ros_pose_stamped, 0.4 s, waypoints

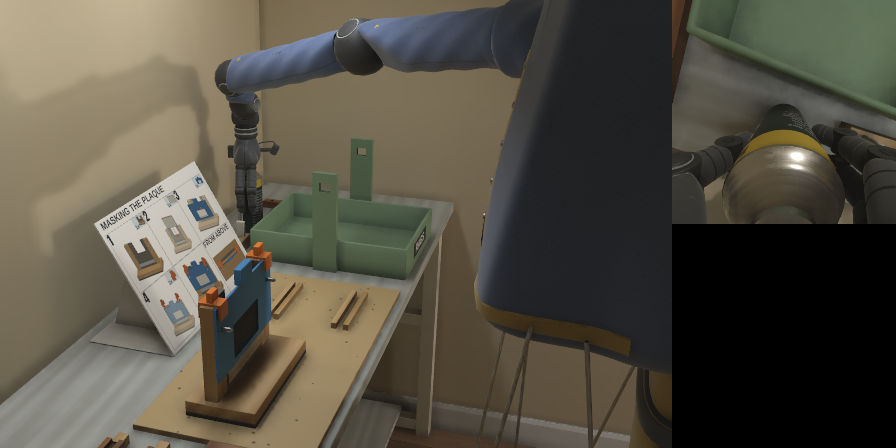R 936 -711 88, -1 0 -100, -34 94 1, 59, tips 0 -43 176, 15 39 178, -15 37 178. Camera 1 1133 843, 32 -87 -37, -94 -35 1
pose: {position: {x: 0.9363, y: -0.7105, z: 0.0884}, orientation: {x: 0.175, y: -0.985, z: -0.002, w: 0.007}}
gripper: {position: 0.0590}
thumb: {thumb_x: 0.0000, thumb_y: -0.0433, thumb_z: 0.1764}
index: {index_x: 0.0152, index_y: 0.0390, index_z: 0.1779}
middle: {middle_x: -0.0152, middle_y: 0.0375, middle_z: 0.1780}

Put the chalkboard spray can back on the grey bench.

pose: {position: {x: 0.9365, y: -0.7103, z: 0.0941}, orientation: {x: 0.175, y: -0.984, z: -0.003, w: 0.007}}
gripper: {position: 0.0788}
thumb: {thumb_x: 0.0000, thumb_y: -0.0548, thumb_z: 0.1765}
index: {index_x: 0.0152, index_y: 0.0525, index_z: 0.1779}
middle: {middle_x: -0.0152, middle_y: 0.0529, middle_z: 0.1780}
